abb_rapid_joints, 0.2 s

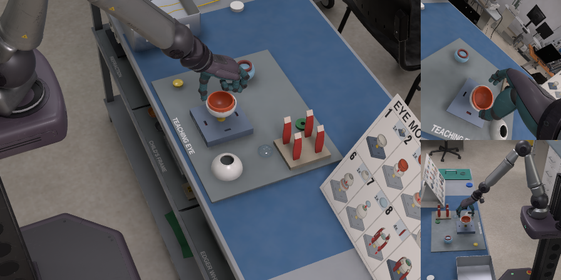R joints 41 29 26 117 3 2 -24, 520 -103 126, 0 -1 -100, 100 0 0, 74, tips 15 2 124, 24 92 125, 7 92 125, -10 41 64, -21 39 59. Torso joints 734. Base. Camera 33 -1201 1295, 26 61 -75, 92 -39 -1
MoveAbsJ [41.1,28.6,26.4,116.9,2.8,1.9,-24.3], vmax, fine, tool0;
g_MoveTo 74.4;
Set_thumb [15.3,2.3,124.5];
Set_index [24.2,91.8,125.3];
Set_middle [6.7,91.6,125.4];
Set_ring [-9.9,40.6,63.6];
Set_little [-21.3,38.7,58.9];
Set_torso [734.4];
Set_base [0.0,0.0,0.0];

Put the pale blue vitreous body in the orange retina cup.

MoveAbsJ [41.5,27.5,26.9,116.6,3.0,3.4,-24.1], vmax, fine, tool0;
g_MoveTo 74.5;
Set_thumb [15.3,2.4,124.5];
Set_index [24.1,92.5,125.2];
Set_middle [6.7,92.1,125.4];
Set_ring [-9.9,40.6,65.6];
Set_little [-20.9,38.9,58.6];
